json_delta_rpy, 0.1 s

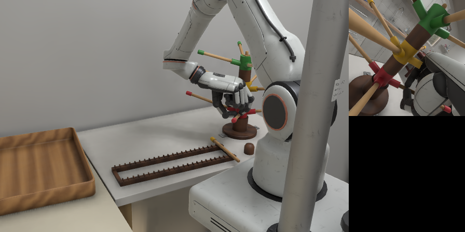R 445 -288 92, -35 -20 -92, -70 -59 39, 0, tips 22 54 155, 26 78 157, 10 64 89, -15 61 80, -32 59 72. Base. Camera -327 658 617, 70 -59 -40, -64 -77 2

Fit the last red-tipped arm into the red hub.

{"arm": {"thumb": {"thumb_x": -1.3, "thumb_y": -4.8, "thumb_z": 1.9}, "index": {"index_x": -0.7, "index_y": 4.5, "index_z": 2.6}}}
